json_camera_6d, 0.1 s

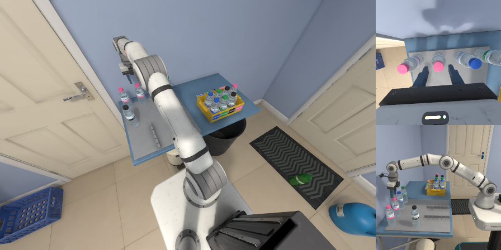R -348 -296 829, -7 49 87, 89 -36 27, 50. Base. Camera 692, 0 -60 -80
{"arm": {"position": [-0.348, -0.296, 0.829], "rotation": [-0.444, -0.793, 0.416, 0.893, -0.356, 0.274], "gripper": 0.050}, "base": [0.000, 0.000, 0.000]}

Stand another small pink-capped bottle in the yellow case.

{"arm": {"position": [-0.348, -0.280, 0.850], "rotation": [-0.445, -0.792, 0.417, 0.893, -0.357, 0.274], "gripper": 0.050}, "base": [0.000, 0.000, 0.000]}
